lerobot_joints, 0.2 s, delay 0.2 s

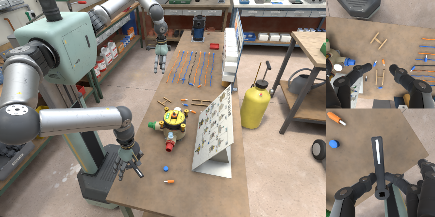R joints 92 57 -117 110 -65 -8 -90, 447 -314 115, -1 0 -100, -62 -78 0, 11, tips 0 -16 144, 23 78 145, 0 13 145, -23 82 144. L joints 126 55 -127 121 -74 13 62, 454 302 293, 0 0 -100, -1 100 0, 33, tips 0 26 145, 23 -102 129, 0 -24 147, -23 -102 129. Torso joints 822. Base. Camera 723 -735 857, -20 73 -65, 97 23 -5
{"right_j1.pos": 91.6, "right_j2.pos": 56.8, "right_j3.pos": -117.4, "right_j4.pos": 110.3, "right_j5.pos": -65.2, "right_j6.pos": -7.6, "right_j7.pos": -89.9, "right_grip.pos": 9, "right_thumb_x.pos": 0.0, "right_thumb_y.pos": -15.6, "right_thumb_z.pos": 143.6, "right_index_x.pos": 23.0, "right_index_y.pos": 78.0, "right_index_z.pos": 145.2, "right_middle_x.pos": 0.0, "right_middle_y.pos": 13.4, "right_middle_z.pos": 145.2, "right_ring_x.pos": -23.0, "right_ring_y.pos": 82.0, "right_ring_z.pos": 143.7, "left_j1.pos": 125.9, "left_j2.pos": 54.8, "left_j3.pos": -127.3, "left_j4.pos": 120.6, "left_j5.pos": -74.0, "left_j6.pos": 13.2, "left_j7.pos": 61.9, "left_grip.pos": 26, "left_thumb_x.pos": 0.0, "left_thumb_y.pos": 26.5, "left_thumb_z.pos": 145.1, "left_index_x.pos": 23.0, "left_index_y.pos": -102.2, "left_index_z.pos": 129.0, "left_middle_x.pos": 0.0, "left_middle_y.pos": -24.4, "left_middle_z.pos": 146.5, "left_ring_x.pos": -23.0, "left_ring_y.pos": -102.2, "left_ring_z.pos": 129.1, "t1.pos": 822.1, "forward.pos": 0.0, "left.pos": 0.0, "turn_left.pos": 0.0}

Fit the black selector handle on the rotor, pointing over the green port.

{"right_j1.pos": 90.4, "right_j2.pos": 46.5, "right_j3.pos": -108.9, "right_j4.pos": 109.3, "right_j5.pos": -72.3, "right_j6.pos": -5.1, "right_j7.pos": -44.0, "right_grip.pos": 0, "right_thumb_x.pos": 0.0, "right_thumb_y.pos": 7.3, "right_thumb_z.pos": 131.8, "right_index_x.pos": 23.0, "right_index_y.pos": 77.9, "right_index_z.pos": 145.3, "right_middle_x.pos": 0.0, "right_middle_y.pos": -20.5, "right_middle_z.pos": 125.0, "right_ring_x.pos": -23.0, "right_ring_y.pos": 81.6, "right_ring_z.pos": 143.9, "left_j1.pos": 125.9, "left_j2.pos": 54.8, "left_j3.pos": -127.3, "left_j4.pos": 120.7, "left_j5.pos": -74.0, "left_j6.pos": 13.2, "left_j7.pos": 61.8, "left_grip.pos": 26, "left_thumb_x.pos": 0.0, "left_thumb_y.pos": 26.4, "left_thumb_z.pos": 145.2, "left_index_x.pos": 23.0, "left_index_y.pos": -101.8, "left_index_z.pos": 129.8, "left_middle_x.pos": 0.0, "left_middle_y.pos": -24.5, "left_middle_z.pos": 146.3, "left_ring_x.pos": -23.0, "left_ring_y.pos": -101.7, "left_ring_z.pos": 129.5, "t1.pos": 822.1, "forward.pos": 0.0, "left.pos": 0.1, "turn_left.pos": 0.0}
